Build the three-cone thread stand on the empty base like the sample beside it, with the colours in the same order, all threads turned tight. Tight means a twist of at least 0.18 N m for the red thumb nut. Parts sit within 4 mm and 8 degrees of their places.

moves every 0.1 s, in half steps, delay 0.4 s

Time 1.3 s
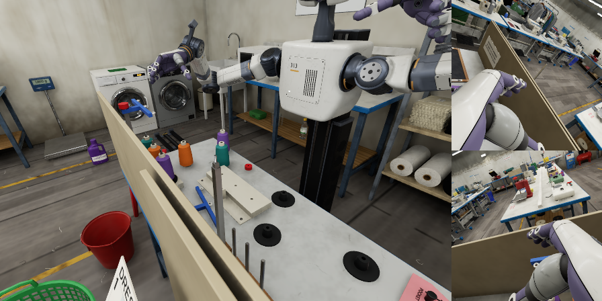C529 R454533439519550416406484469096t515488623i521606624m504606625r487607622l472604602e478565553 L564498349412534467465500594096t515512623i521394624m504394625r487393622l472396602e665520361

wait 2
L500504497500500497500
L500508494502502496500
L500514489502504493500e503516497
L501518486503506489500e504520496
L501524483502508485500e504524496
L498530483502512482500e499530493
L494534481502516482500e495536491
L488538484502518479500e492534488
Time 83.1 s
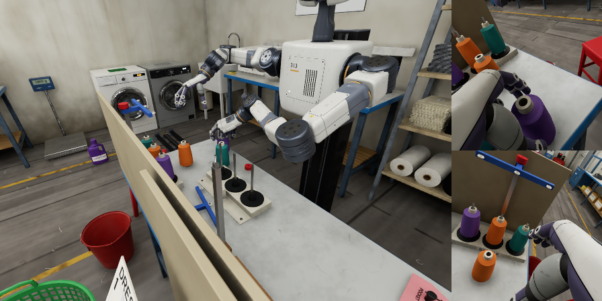C529 R461573483492594468410479462096t515488623i521606624m504606625r487607622l472604602e503535590 L493613485483593532598512517073t515497624i524409625m506409625r490460566l478461559e547573392

Lt500487500i500513500m500512500
hold
Lt500488500i500513500m500512500
Lt500499500i500501500m500501500
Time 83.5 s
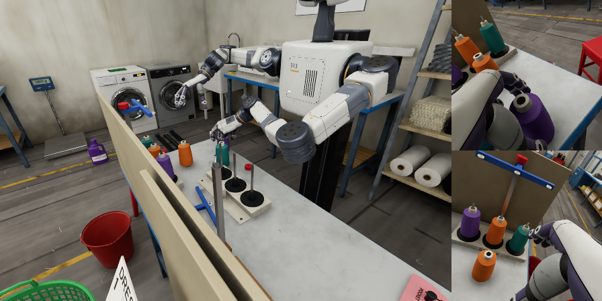C529 R461573483492594468410479462096t515488623i521606624m504606625r487607622l472604602e503536590 L493614485483593532598512517073t515497624i524409625m506409625r490460566l478461559e547575393

Lt500495500i499502500m500502500r500500499l501500499
L500500500t501487499i499505500m500504499r500500497l501500497
Lt501483498i499508499m500507498
Lt501485498m500507498r500500497
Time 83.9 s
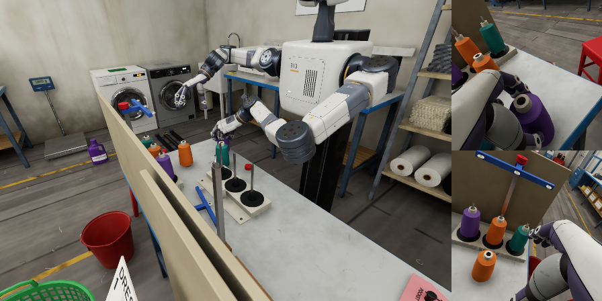C529 R461573483492594468410479462096t515488623i521606624m504606625r487607622l472604602e503536590 L493614485483593532598512517050t515486624i524422625m506420625r490460566l478461559e547575393

L500488500t501483497i499511499m500510498r500500497l501499498e501504501
L500468500l501499498e504510504
L500442497r500500497l500499498e501502504
L502416490500496500500r500500497l500500498e486468497
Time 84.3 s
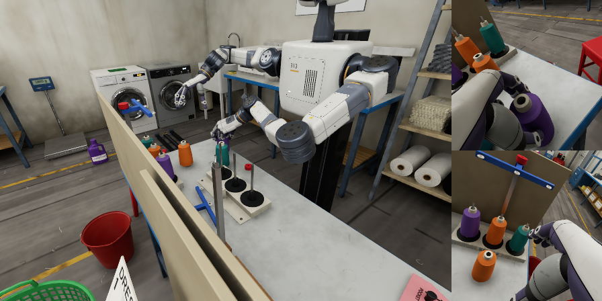C529 R461573483492594468410479462096t515488623i521606624m504606625r487607622l472604602e503536590 L493613485483593532598512517048t515484624i523421625m506420625r490460563l479461557e547575393

L504400478500494500500e481444485
L507396463500494500500t501482497r500499497l500499498e487440474
L509400445499494499500e499446463
L513410431500494500500e512454451
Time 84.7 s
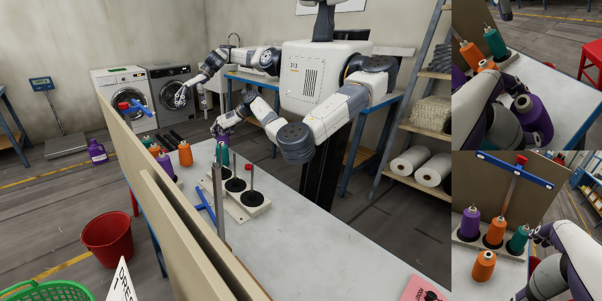C529 R461573483492594468410479462096t515488623i521606624m504606625r487607622l472604602e503535590 L493606484483593532598512518048t515485624i523423626m506422625r490460560l479460554e548576393

L514420418500494500500r500499499l500499499e524458440
L516430409500494500500e537464431
L517438400500494500500e548468425
L518446399500494500500r499499499
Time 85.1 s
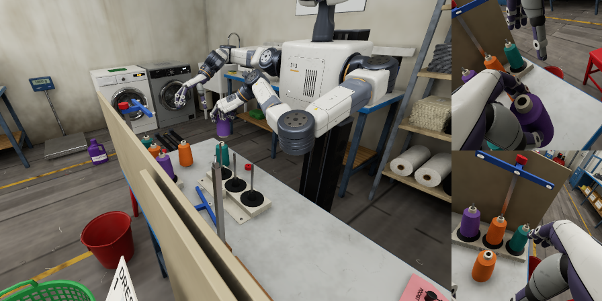C529 R461573483492594468410479462096t515488623i521606624m504606625r487607622l472604602e503535590 L494586476482593531597512522048t515485624i523423626m506422625r490459557l478459552e545565389

L520454395500494500500
L520460392499494499500
L518466390499494499500e578500434
L520474389500494500500
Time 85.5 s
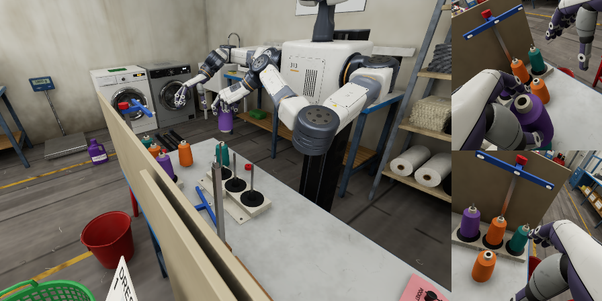C529 R461573483492594468410479462096t515488623i521606624m504606625r487607622l472604602e503535590 L497573458480593530596512526048t515485624i523423626m506422625r490458556l478458551e552558375

L521482388500494500500
L521490385500494500500
L521496385500494500500
L521504385500494500500
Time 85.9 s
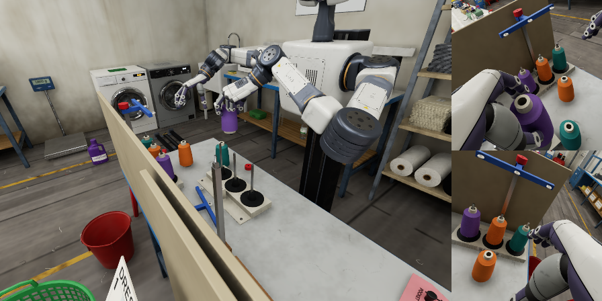C529 R461573483492594468410479462096t515488623i521606624m504606625r487607622l472604602e503535590 L501565437479593529595512530048t515485624i523423626m506422625r490458556l478458551e566555362

L518510393500494500500
L516516406499494499500e590498477
L513522431
L508530465500496500500
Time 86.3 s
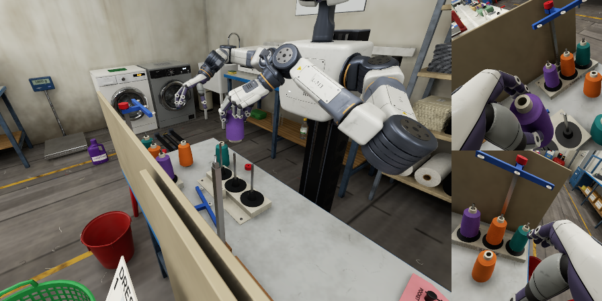C529 R461573483492594468410479462096t515488623i521606624m504606625r487607622l472604602e503535590 L505563414478593529593512534048t515485624i523423626m506422625r490458556l478458551e585556351

L502528487
hold
L499504501
hold
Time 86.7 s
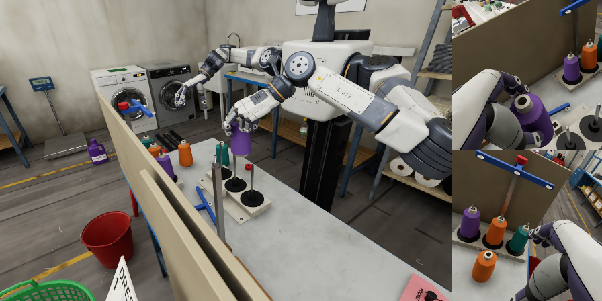C529 R461573483492594468410479462096t515488623i521606624m504606625r487607622l472604602e503535590 L508567398477593527592512536048t515485624i523423626m506422625r490458556l478458551e602557346

hold
L519500491
L535502482504500499500
L543506476
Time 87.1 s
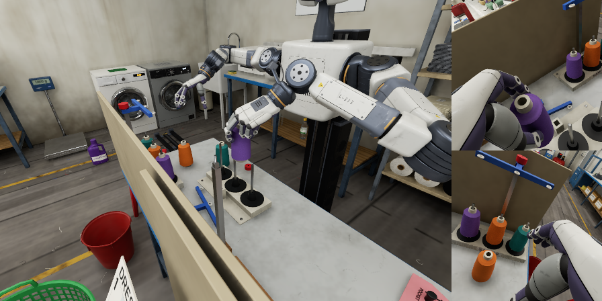C529 R461573483492594468410479462096t515488623i521606624m504606625r487607622l472604602e503535590 L508570397477593527592512537048t515485624i523423626m506422625r490458556l478458551e605558346

L539508480504500499500
L523512490
L507514496
L499522499i500509499m500508499r500499500
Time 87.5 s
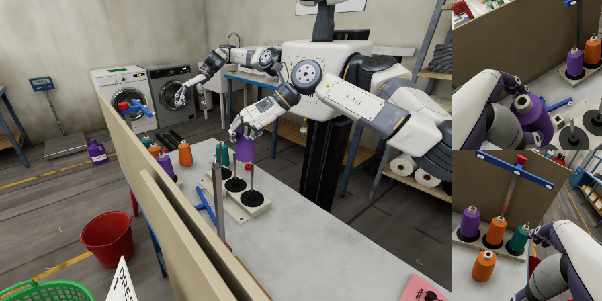C529 R461573483492594468410479462096t515488623i521606624m504606625r487607622l472604602e503535590 L512570395477593529592511538048t515485624i523423626m506422625r490458556l478458551e609558346

L500530500
L500538500
L500542500
L500546500
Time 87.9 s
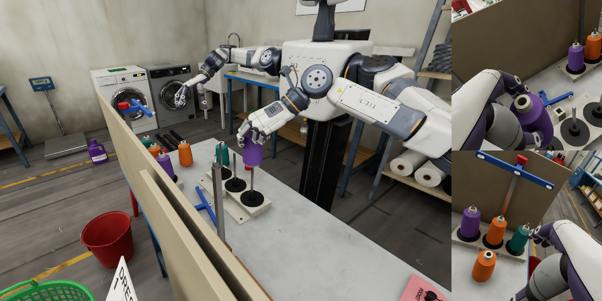C529 R461573483492594468410479462096t515488623i521606624m504606625r487607622l472604602e503535590 L516573393477593530592510538048t515485624i523423626m506422625r490458556l478458551e617558345

L500550500
L500558500
L500568500
L501576499
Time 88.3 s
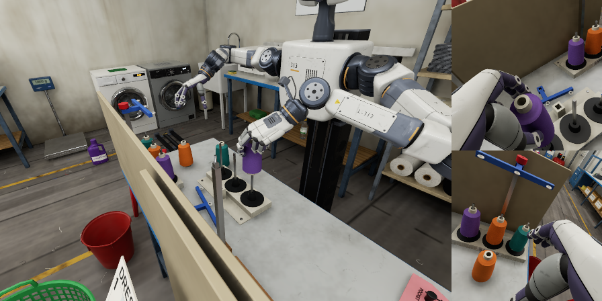C529 R461573483492594468410479462096t515488623i521606624m504606625r487607622l472604602e503535590 L516580393478593530592510538048t515485624i524423626m506421626r490457556l478458551e619561346

L501576499
L500562500
L500546500
L500532500e504506502
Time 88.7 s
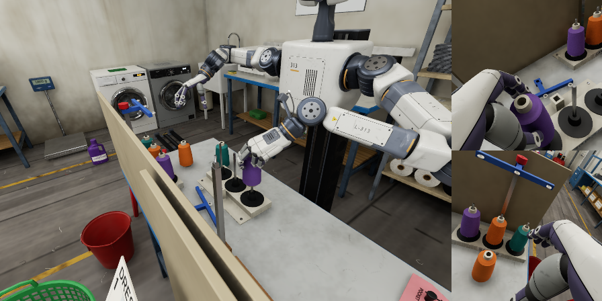C529 R461573483492594468410479462096t515488623i521606624m504606625r487607622l472604602e503535590 L516593393478593530592510538048t515485624i524423626m506421626r490457556l478458551e622565348

L500524500
L500512500
hold
hold
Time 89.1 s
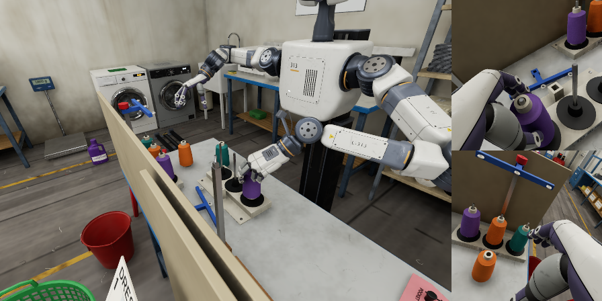C529 R461573483492594468410479462096t515488623i521606624m504606625r487607622l472604602e503535590 L516604393478593530592510538048t515485624i524423626m506421626r490457556l478458551e624570350

hold
hold
Rr500499500
Ri501500500m501500500r500480501l501492504
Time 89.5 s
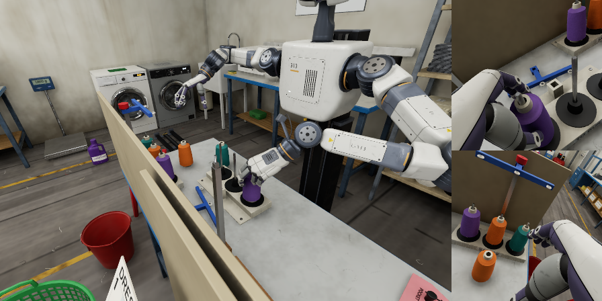C529 R461573483492594468410479462096t515488623i521606624m504606625r487607622l472604602e503536590 L516606393477593530592510538048t515484624i524423626m507421626r490457556l478458551e624571350

Ri502500500m502500500r501448487l503463506
Rr502437457l507439486
Ri502500500r502456447l507445457
Rr502484459l505472452
Rr501498486l501496471 Lt503482497i499509498m499508498
Rr500500498l500501493
R499502499t500505501i500493501m500494500r500501497l500500497 Lt502486498i499507499m499506499
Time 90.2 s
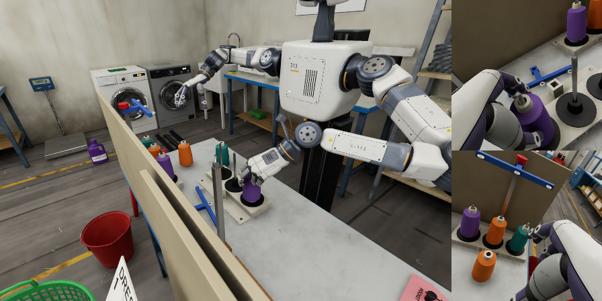C529 R461573483492594468410479462096t515488623i523605624m506606625r488556608l474567608e503536590 L516606393477593530592510538048t515484624i524423626m507421626r490457556l478458551e625571350

R492514488t500512501i500485501m500488500l500500498 Lt500495500i500502500m500502500
R484530477499500496500t500512501m500488500 Lt499501500i500499500m501499500
R476550462499500493500t500506500i500496500m500495500r500500499 Lt499503500i500497500m501497500
R469564452498500491500t500505500i500499500m500495500 Lt499505500i500495500m500495500
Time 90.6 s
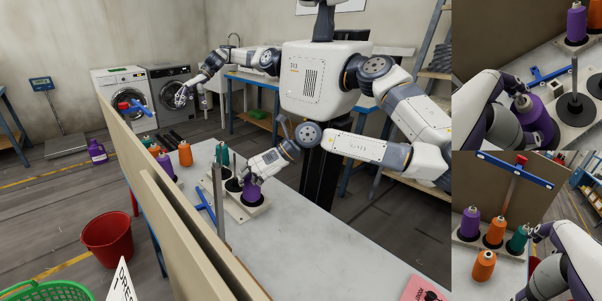C529 R461573483492594468410479462096t515488623i524605624m506606625r490539570l479539562e503536590 L516607393477593530592510538048t516485625i524423625m506422625r490457556l478458551e625571350

R465572445498500491500t500505501i500497500m500498500 Lt499513500i500486500m500487500r500502503l501502503
R465574445498500491500t500515501i499491500m500493500r500500498l500500498 Lt500511500i500489500m500490500r500503504l500501503
R471572448496500493500t500506500i500499500m500498500r500500499l500500499 Lt500507500i499493500r500502506l501502505
R476568457497500494500t500498499i500503500r500500501l500500501 L501496499l500501502
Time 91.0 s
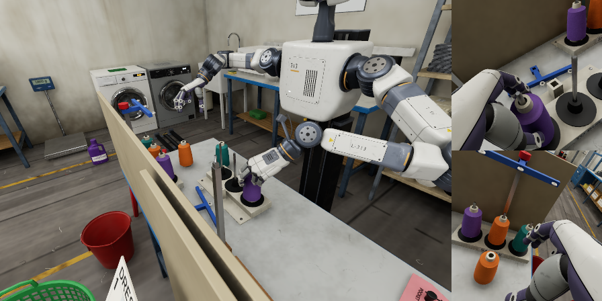C529 R459578479494594468409481462078t515500624i524591625m506595625r490540566l479539560e498544587 L517607393477593530592510538051t515487625i524421625m507420625r490457556l478458551e625571350

R487556468499500496500r500500501l500500501 L505478493t500499500l500500502
R495540480i500502500 L509458486r500500502l500500502
R500522492t500497500 L514444479500498500500r500500502
L515442469500494500500r500500502
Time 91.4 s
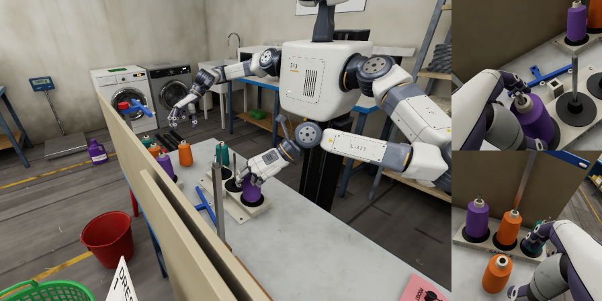C529 R452593469500594466408486462063t515510625i523586626m506589625r490540565l479539558e491562576 L516607393478593530592510538074t515498625i524409626m507409626r490460560l478459554e624571350

L518446445497486500500r500500502l500500501
L521450423494480503500r500500502
L525456406493476501500l501500501
L528458398491472502500
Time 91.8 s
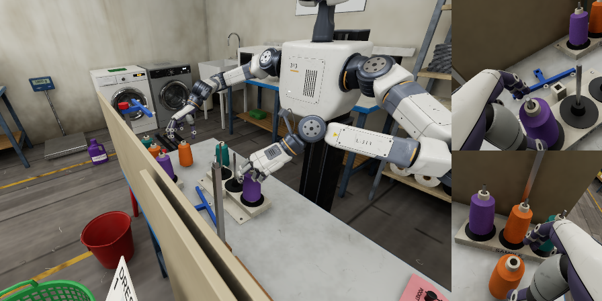C529 R451601464502594466408488462072t515503624i524591626m506590625r490540566l478539560e490569571 L518600391477593530592510538074t515497625i524409626m507409626r490460564l478460557e626567349

L542458401491470502500
L559458410493470501500l500501501
L577458421492470500500
L585460433492470500500
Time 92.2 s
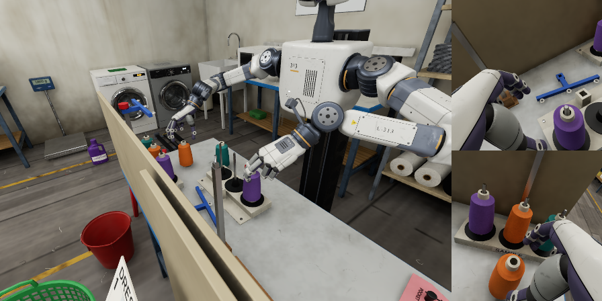C529 R451601464502594465408488462073t515502624i524591626m506590625r490540566l478539559e491569571 L522590377473593524587512548074t515497625i524409626m507409626r490460566l478460558e634559348

L593460441492472500500
L591464451492474500500
L578470463493478498500
L559478475494484500500
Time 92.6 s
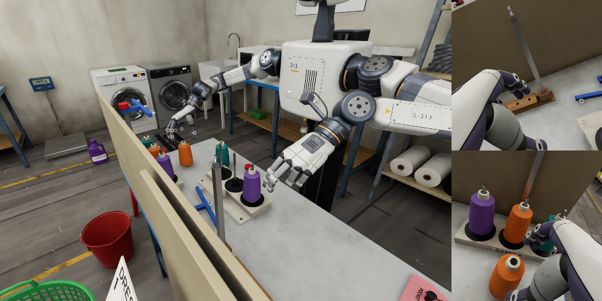C529 R451601464502594465408488462073t515502624i524591626m506590625r490540566l478539559e491569571 L532582358469594513575516564074t515497625i524409626m507409626r490460566l478461559e647549350

L533488486497490500500
L513496493500496500500
hold
hold
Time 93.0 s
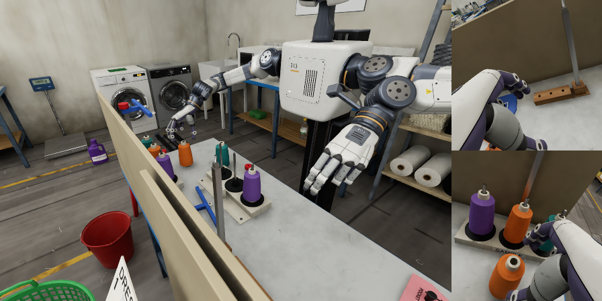C529 R451601464502594465408488462073t515502624i524591626m506590625r490540566l478539559e491569571 L550575348468595502562520576074t515497625i524409626m507409626r490460566l478461560e664534359

hold
R500514494
R500530489
R502544485
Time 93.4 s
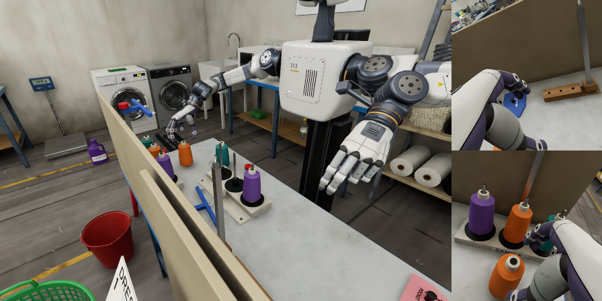C529 R451601464502594465408488462073t515502624i524591626m506590625r490540566l478539559e491569571 L554573346467594500559521578074t515497625i524409626m507409626r490460566l478461560e668530362

R502548482
R502544485
R502532487
R500518494
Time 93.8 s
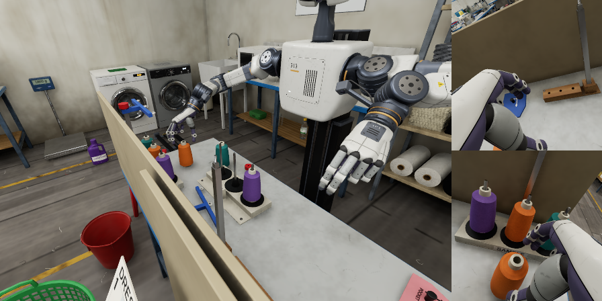C529 R451605463502594465408488462073t515502624i524591626m506590625r490540566l478539559e491571570 L554573346467595500559521578074t515497625i524409626m507409626r490460566l478461560e668530362

hold
hold
hold
Rt500506500i500495500m501494500
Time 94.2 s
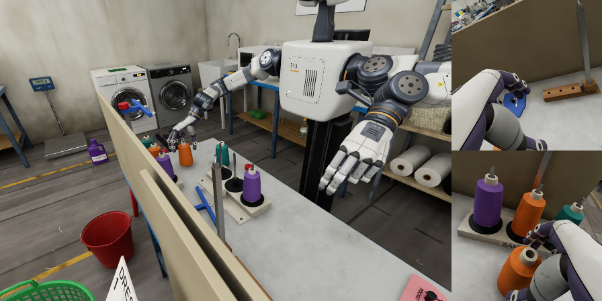C529 R451613460502594465408488462073t515502624i524591626m506590625r490540566l478539559e491576568 L554573346467595500559521578074t515497625i524409626m507409626r490460566l478461560e668530362

Rt500513500i500489500m501488500
Ri500489500m500488500
Rt500511500i500489500m500488500
Rt500503500i500495500m500495500
Rt500497500i500495500m500500499
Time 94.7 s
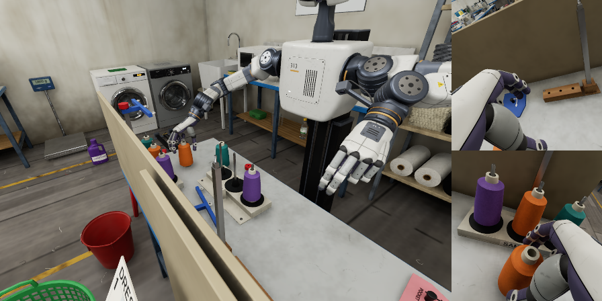C529 R451613460502594465408488462068t515505624i524588626m506588625r490540566l478539559e491576567 L554573346467595500559521578074t515497625i524409626m507409626r490460566l478461560e668530362

Rt500503499i500499499m500498499
Rt500511499i500496499m500495499r500500497l501500498
Rt501519498i499494499m500492499
Rt501518498i499493499m500492498r500500497l501501497
R500496500t501518497i499491499m499489497r500500497
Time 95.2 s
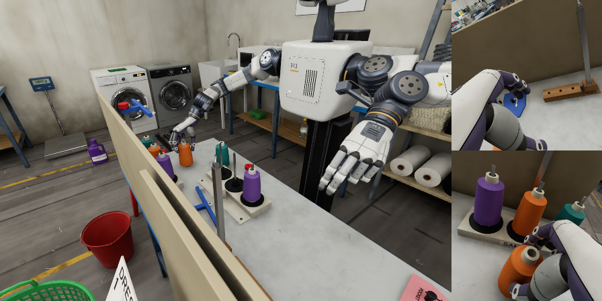C529 R451613460502594465408488462050t515512625i524577626m506577625r490540566l478539559e491576567 L554573346467595500559521578074t515497625i524409626m507409626r490460566l478461560e668530362

R501480499i499490499r500500497l501500498
R503458494499498499500r500500497l500500498
R516434482499490499500m500490498r500500497l500500498
R531420469500482500500
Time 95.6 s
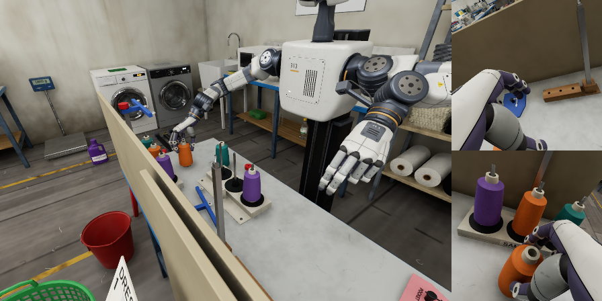C529 R451613460502594465408488462047t515515624i524577625m507577625r490540563l479540557e491576567 L554573346467595500559521578074t515497625i524409626m507409626r490460566l478461560e668530362

R544412454500476500500i499492499r500501497l500501498
R550410445500474500500
R556410440500474500500
R559412440500474500500r499501498l500501498
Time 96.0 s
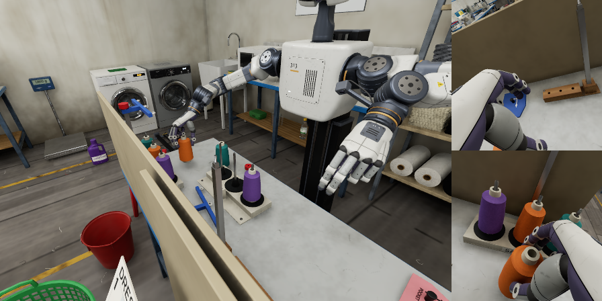C529 R453604458504594465410488459046t515514624i524576625m506576625r490540560l479540554e490574567 L554573346467595500559521578074t515497625i524409626m507409626r490460566l478461560e668530362

R563416436500474500500
R563422433500474500500
R569432428500472500500r500502499
R572440425499472499500
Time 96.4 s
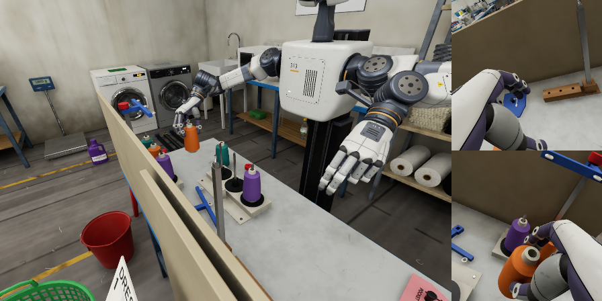C529 R463587447509594466418488444046t515515624i523576626m506576625r490541557l479541553e483572558 L554573346467595500559521578074t515497625i524409626m507409626r490460566l478461560e668530362

R577452421499474499500
R578462420499474499500e487492392
R572478425500474500500e495500404
R559494440500478500500
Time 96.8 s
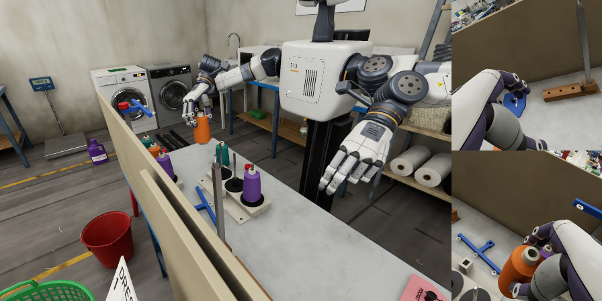C529 R477572434515594469430488430046t515515624i523576626m506576625r490542556l478542551e476570541 L554573346467595500559521578074t515497625i524409626m507409626r490460566l478461560e668530362

R537514463499486501500
R516524485497492500500
R503522497
hold
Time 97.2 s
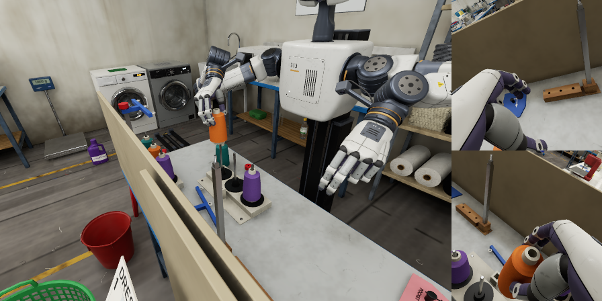C529 R491566419521594472443488419046t515515624i523576626m506576625r490543555l478542551e473568521 L554573346467595500559521578074t515497625i524409626m507409626r490460566l478461560e668530362

R500500500500500500500
hold
hold
R517500492501500501500 L500500500
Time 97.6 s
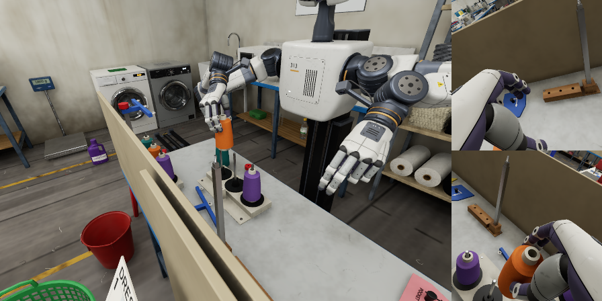C529 R495569415522593472447487416046t515515624i523576626m506576625r490543555l478542551e474571517 L554573346467595500559521578074t515497625i524409626m507409626r490460566l478461560e668530362

R533502483
R543504476503500500500
R536508480503500500500
R523510490t500518497m500490497
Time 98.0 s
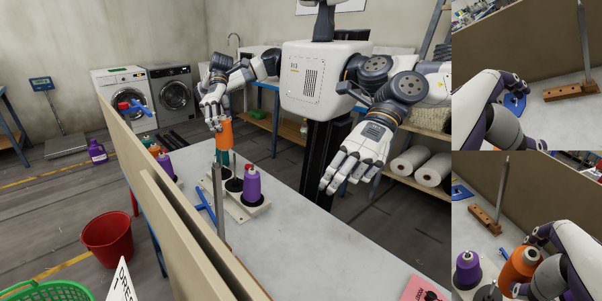C529 R495569415522594472447488416046t515515624i523576626m506576625r490543555l478542551e474571517 L554573346467595500559521578074t515497625i524409626m507409626r490460566l478461560e668530362

R509514498
R501522501
R499530501
R500538500
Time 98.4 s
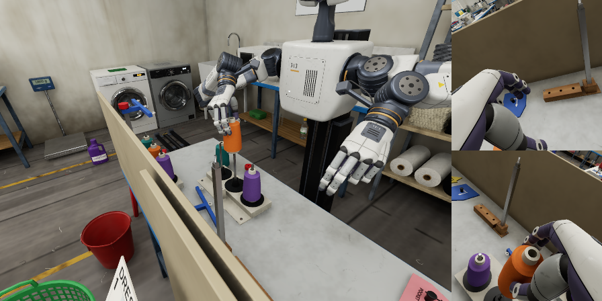C529 R502571412521594474447489416046t515515624i523576626m506576625r490543555l478542551e474571511 L554573346467595500559521578074t515497625i524409626m507409626r490460566l478461560e668530362

R500542500
R501546501
R503550503e515532516
R503560503
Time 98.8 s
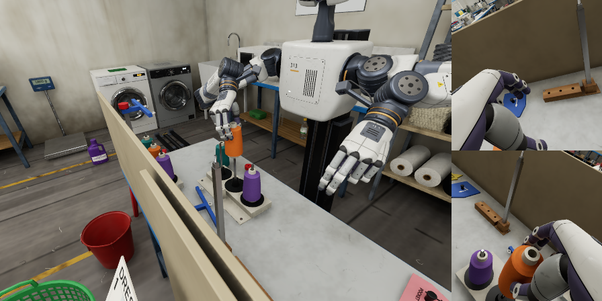C529 R503575412521594474447489416046t515514624i523576626m506576625r490543555l478542551e475573512 L554573346467595500559521578074t515497625i524409626m507409626r490460566l478461560e668530362

R503570500
R500574500
R500576500
R499562501
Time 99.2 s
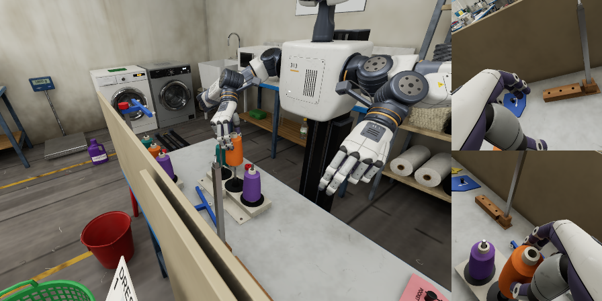C529 R503585412522594474447489416046t515514624i523576626m506576625r490543555l478542551e477578515 L554573346467595500559521578074t515497625i524409626m507409626r490460566l478461560e668530362

R500548500
R500532500
R500524500
R500514500
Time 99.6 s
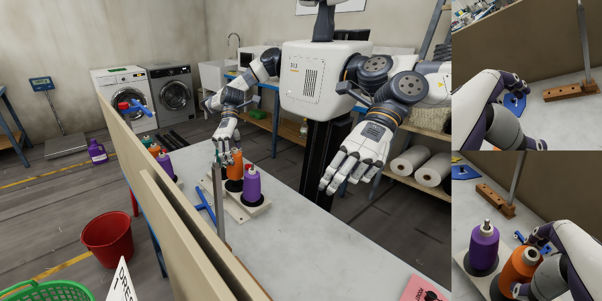C529 R503599412522594474447489416046t515514624i523576626m506576625r490543555l478542551e481584520 L554573346467595500559521578074t515497625i524409626m507409626r490460566l478461560e668530362

hold
hold
Rt500509499i500496499m500495499
Rt499500500i500499500m500499500
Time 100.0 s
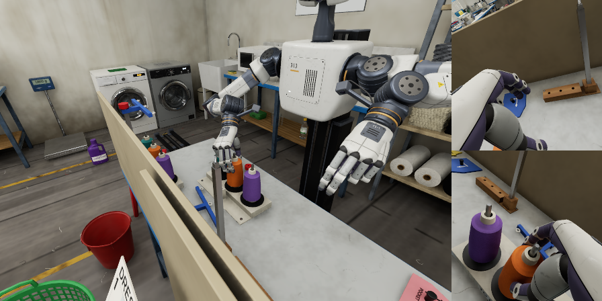C529 R503606412522594474447489416046t515514624i523576626m506576625r490543555l478542551e483587522 L554573346467595500559521578074t515497625i524409626m507409626r490460566l478461560e668530362

Rt500498500i500502500m500502500
Rt500496500i500504500m500504500
Rt500491500i500513500m500512500r500499502l500499501
Rt500488500i500514500m500514500r500496503l501497503
Rt501493500i500510500m500510500r500499505l501498505
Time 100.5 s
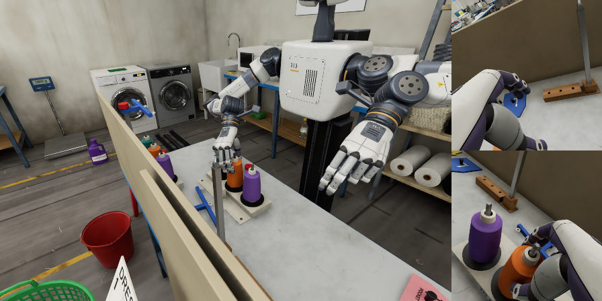C529 R503606412522594474447489416048t514513624i524576625m506576625r490543555l478542551e483588522 L554573346467595500559521578074t515497625i524409626m507409626r490460566l478461560e668530362

Rr500499504
Rr500500507l500500502
Rr500499505l500501503
R497488503r500500504
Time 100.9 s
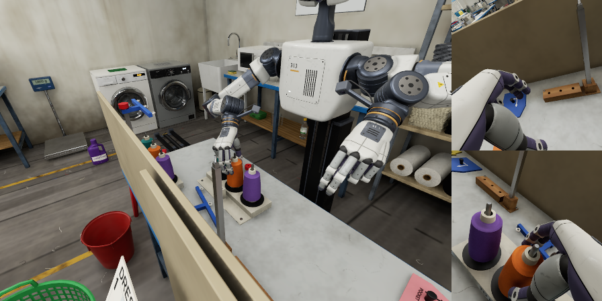C529 R503606412522594474447489416067t514505624i524587626m506587625r490542557l478540552e483588522 L554573346467595500559521578074t515497625i524409626m507409626r490460566l478461560e668530362

R494470508r500500502l500500503
R488450517
R485440522e484474509
R480436537
